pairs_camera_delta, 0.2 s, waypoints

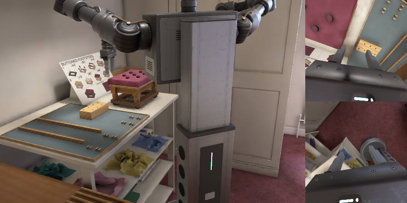R 409 -263 1685, 3 94 33, 65 23 -73, 75. L -239 -178 1535, 3 94 33, -27 33 -90, 60. Base. Camera 575, -3 -94 -33

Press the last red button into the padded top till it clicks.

R: position x=+0 y=+0 z=+0 | L: position x=-39 y=+9 z=-34 rotation rx=-0.1 ry=-2.4 rz=-0.8 | base forward=+0 left=+0 turn_left=+0.0
